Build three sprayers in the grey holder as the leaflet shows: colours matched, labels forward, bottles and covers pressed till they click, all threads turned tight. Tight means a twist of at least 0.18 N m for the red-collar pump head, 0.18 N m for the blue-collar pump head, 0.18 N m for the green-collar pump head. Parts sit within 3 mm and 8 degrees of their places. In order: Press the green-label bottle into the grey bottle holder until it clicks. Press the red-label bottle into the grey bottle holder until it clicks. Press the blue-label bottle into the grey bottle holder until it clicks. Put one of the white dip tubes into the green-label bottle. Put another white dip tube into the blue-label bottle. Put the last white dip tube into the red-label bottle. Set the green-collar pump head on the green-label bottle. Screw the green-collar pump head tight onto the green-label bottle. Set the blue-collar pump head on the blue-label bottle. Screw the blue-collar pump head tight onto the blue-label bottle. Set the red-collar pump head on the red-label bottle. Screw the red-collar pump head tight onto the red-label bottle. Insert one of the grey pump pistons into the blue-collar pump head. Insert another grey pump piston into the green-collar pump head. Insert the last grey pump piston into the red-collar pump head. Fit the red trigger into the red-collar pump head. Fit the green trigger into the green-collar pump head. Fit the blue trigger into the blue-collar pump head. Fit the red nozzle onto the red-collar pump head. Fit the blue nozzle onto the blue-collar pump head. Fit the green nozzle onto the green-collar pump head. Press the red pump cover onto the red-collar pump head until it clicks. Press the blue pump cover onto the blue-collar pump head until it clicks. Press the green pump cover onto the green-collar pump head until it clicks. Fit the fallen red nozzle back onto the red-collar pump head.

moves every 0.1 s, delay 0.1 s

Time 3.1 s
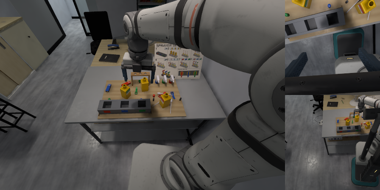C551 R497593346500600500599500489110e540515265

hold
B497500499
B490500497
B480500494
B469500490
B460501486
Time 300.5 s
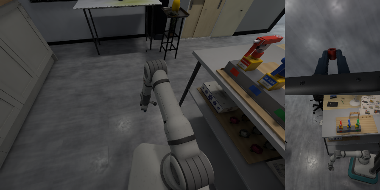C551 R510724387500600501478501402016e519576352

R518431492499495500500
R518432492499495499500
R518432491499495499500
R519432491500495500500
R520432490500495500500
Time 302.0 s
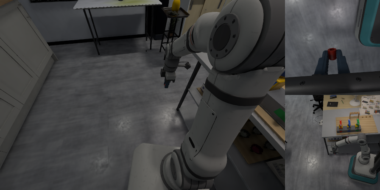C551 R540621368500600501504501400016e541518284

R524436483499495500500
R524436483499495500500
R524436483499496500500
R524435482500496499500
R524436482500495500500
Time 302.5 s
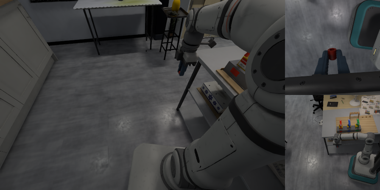C551 R552588359500600500512500401016e542515266

R526438483499495500500
R531441486499496500500
R541451491499497499500
R550462496500498499500
R557476502
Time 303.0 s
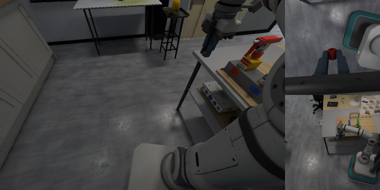C551 R568559351500600500519500402016e542515264

R560486505
R558493507
R552496508
R540498507
R527500506
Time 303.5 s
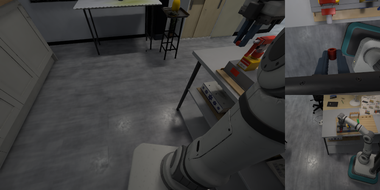C551 R596553353500600500520500402016e550517276

R514500503
hold
hold
hold
R504501502499500501509
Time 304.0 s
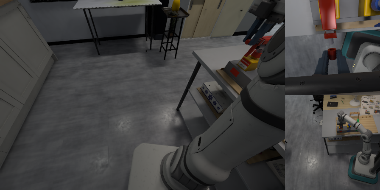C551 R601553354501600500520500402016e552517278

R508501502
R509502502
R506502501500500500509
R503502501
R502502501500500500509
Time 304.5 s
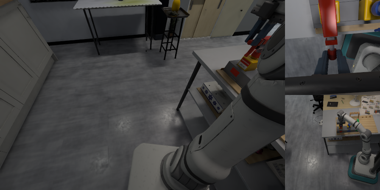C551 R604554355500600499520499402017e554518281

R502500500
R504500501
hold
hold
hold
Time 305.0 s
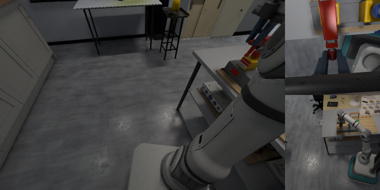C551 R605554355500600500520500402017e555518281

R502500501
R504500501
R506500502
R507500502
R507500502501500500509
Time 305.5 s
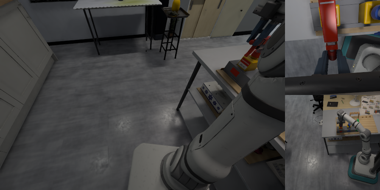C551 R607554355499600499520499402017e556518283

R508500502
R507500502500500499509
R505500501500500499509
hold
R499500500501499500497
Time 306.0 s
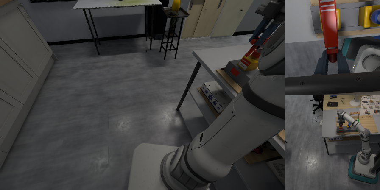C551 R609554356499600500519500402017e557519283

R500500501500500500496
R500500500500500500500
R500500501500500500509
hold
hold
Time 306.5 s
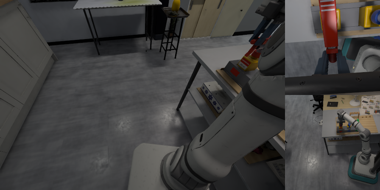C551 R609554356499600500520500402017e557519283

R500500500
hold
R501499500
hold
R501500500
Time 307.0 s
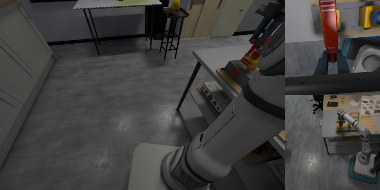C551 R609554356499600500520500402017e557519283

hold
hold
hold
R500499500500500500510
R500499500500500500508
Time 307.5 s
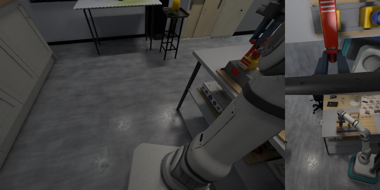C551 R609554356499600500520500402017e557519283

hold
R500500500
hold
R498500499
R495500499
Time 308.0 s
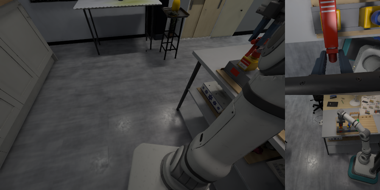C551 R609554356499600500520500402025e557519283

R495500499
hold
hold
R500499499
R500499499500500500497
R500500499500500500496
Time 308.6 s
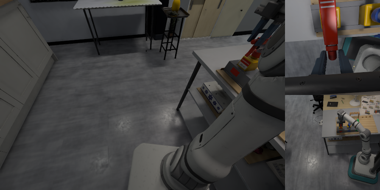C551 R608554355499600500520500402025e556518282

hold
hold
R500499500500500500497
hold
hold
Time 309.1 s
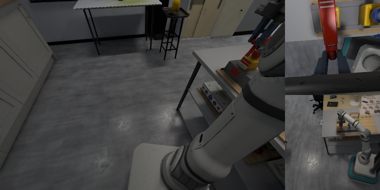C551 R608554355499600500520500402018e556518282

R500500500500500500497
hold
R500500500500500500496
R500500500500500500509
R501500500
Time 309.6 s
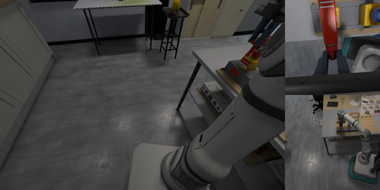C551 R608554355499600500520500402017e556518282

hold
R502500500
R502500500
hold
hold
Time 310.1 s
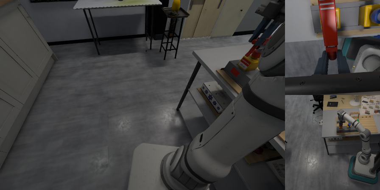C551 R608554355499600500520500402017e556519283

hold
hold
R501500500500500500510
hold
hold
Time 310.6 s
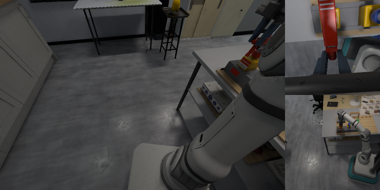C551 R608554355499600500520500402027e556519283

hold
hold
hold
hold
hold
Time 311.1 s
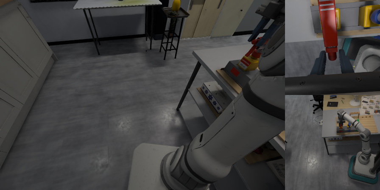C551 R608554355499600500520500402027e556519283

hold
R496489498500500499503
R493478495500500498512
R493467481502500490500
R497464466504500483524
